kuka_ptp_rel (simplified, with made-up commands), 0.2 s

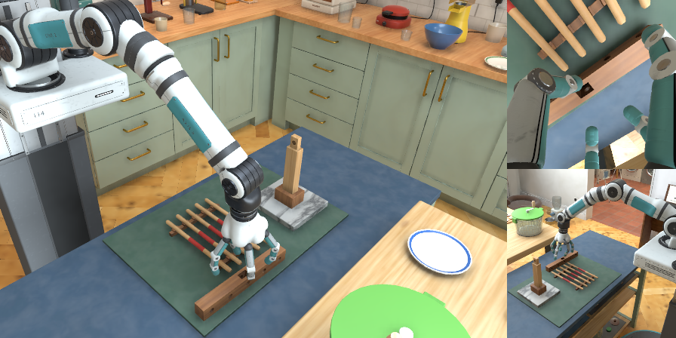R joints -10 66 65 8 48 5, 723 140 97, 0 11 -99, 100 -2 0, 72, tips 0 -31 147, 86 -28 146, 30 41 147, -30 42 147, -76 -25 146. Torso joints 808. Base. Camera 1203 -398 857, -54 62 -57, 73 68 5

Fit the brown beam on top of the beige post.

PTP_REL {A1 -0.71, A2 1.77, A3 -2.30, A4 -4.98, A5 0.89, A6 3.88}
GRIP(71.9)
